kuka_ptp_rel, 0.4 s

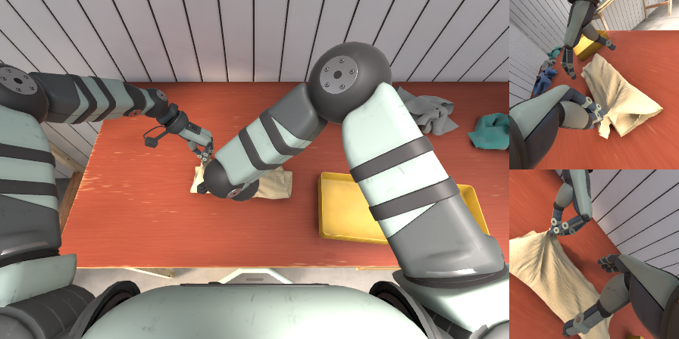R joints 109 -16 55 109 71 28 41, 423 36 923, 6 1 -100, 100 -7 6, 81, tips 13 -22 97, 18 100 98, 3 101 99, -10 101 96. L joints 105 25 26 79 -3 -48 -95, 482 150 902, -24 0 -97, 1 100 0, 0, tips 11 -39 103, 19 -42 106, 3 -42 107, -11 -38 102. Torso joints 803. Base. Head 0 62. Camera 120 2 1517, 47 0 -88, 0 -100 0

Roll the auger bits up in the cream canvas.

R: PTP_REL {A1 -7.20, A2 -1.19, A3 -4.87, A4 -5.47, A5 -2.62, A6 4.90, A7 -2.49}
L: PTP_REL {A1 0.12, A2 0.00, A3 0.01, A4 0.08, A5 0.04, A6 -0.02, A7 0.05}
L: GRIP(0.1)
